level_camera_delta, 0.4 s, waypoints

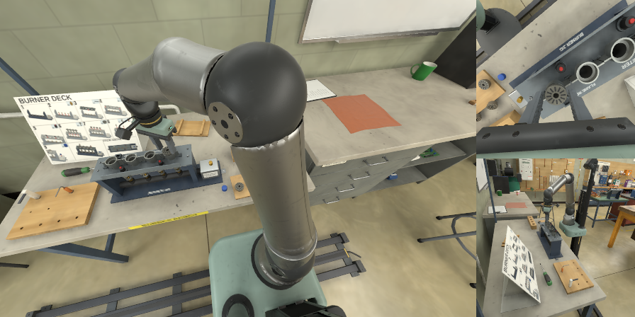R -250 425 369, 0 100 0, -95 0 31, 43. Base. Camera 635, 0 80 60, 100 0 0

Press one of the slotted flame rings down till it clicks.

R500497501500500500500 B500500500
